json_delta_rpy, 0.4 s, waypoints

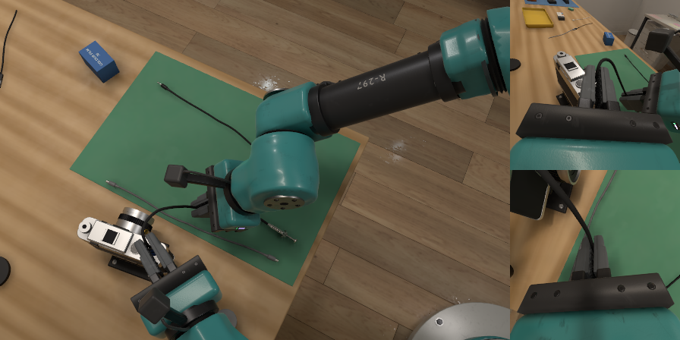R 849 -67 46, 57 19 -80, 43 -90 10, 3. L 879 29 134, 79 -61 -7, -61 -79 -1, 5. Camera 710 102 712, 12 -36 -93, -95 -32 0

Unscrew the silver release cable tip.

{"right": {"position": {"x": 0.1, "y": 0.1, "z": -0.1}, "grip": 0.00}, "left": {"position": {"x": 0.7, "y": -1.2, "z": 2.0}, "rotation": {"roll": -0.1, "pitch": 0.3, "yaw": 17.2}, "grip": 0.00}}
